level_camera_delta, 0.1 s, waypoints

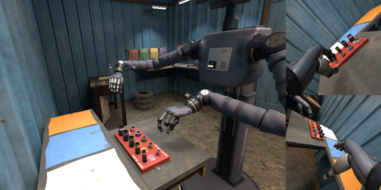R -171 255 948, -3 94 -34, -8 -34 -94, 96, tips 15 -12 123, 21 106 124, 4 106 125, -13 107 122, -28 104 102. L 77 336 578, -46 87 -18, 85 49 21, 23, tips 15 -28 125, 24 -65 126, 7 -65 125, -10 -40 66, -21 -39 59. Base. Camera 1207, -2 29 96, 100 5 0

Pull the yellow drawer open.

R500501500t500500500i500500500r500500500l500500500 L506503516497491510501t500500500i500499500m500500500r500500500l500500500 B500500501
